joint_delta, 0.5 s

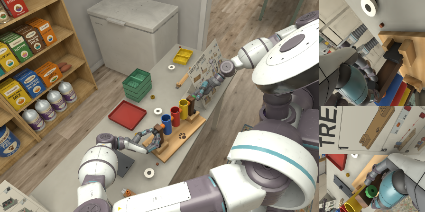R joints 68 94 -86 129 135 -19 75, 459 -258 985, 20 98 0, 34 -7 -94, 10, tips 3 36 154, 41 80 155, 9 54 89. L joints 102 49 -113 96 -22 78 -49, 528 77 982, -20 -98 0, 85 -18 49, 18, tips 22 -36 153, 34 -74 154, 9 -76 154. Torso joints 508. Base. Camera 138 541 1907, 38 -53 -76, -84 -53 -6

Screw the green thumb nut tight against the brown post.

R500500500500500500500490t510513499i495486497m500500500 L500500500500500500500485t503479494i498509497m499509496 B500500500
